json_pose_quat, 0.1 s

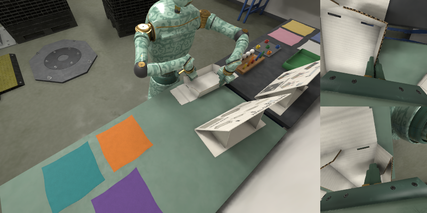R 414 -10 45, -3 38 -93, -100 -8 0, 0. L 546 155 37, -6 -1 -100, 99 9 -6, 2. Base. Camera 1005 -571 818, -51 26 -82, 45 89 0
{"right": {"position": [0.414, -0.010, 0.045], "rotation": [0.129, -0.722, 0.664, 0.143], "gripper": 0.000}, "left": {"position": [0.546, 0.155, 0.037], "rotation": [0.020, -0.676, -0.737, 0.022], "gripper": 0.002}, "base": [0.000, 0.000, 0.000]}

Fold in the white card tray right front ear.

{"right": {"position": [0.425, -0.016, 0.048], "rotation": [0.129, -0.723, 0.664, 0.144]}, "left": {"position": [0.547, 0.156, 0.031], "rotation": [0.019, -0.671, -0.741, 0.019], "gripper": 0.000}}
